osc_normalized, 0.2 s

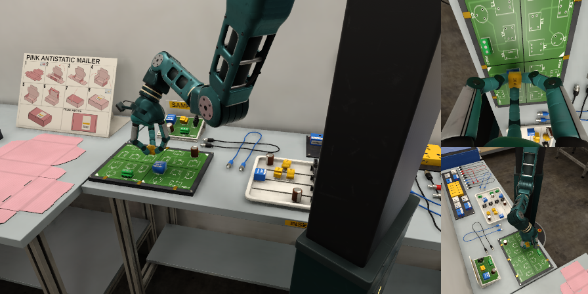R 482 -9 88, 1 0 -100, -13 -99 0, 20, tips 0 -18 152, 17 10 151, -14 8 150. Base. Camera -211 431 534, 60 -64 -49, -73 -68 -1

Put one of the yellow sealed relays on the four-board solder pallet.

[0.238, 0.140, -0.070, 0.003, 0.003, 0.108, 0.93, 0.000, 0.000, 0.000, 0.000, 0.000, 0.000, 0.000, 0.000, 0.000, 0.000, 0.000, 0.000]
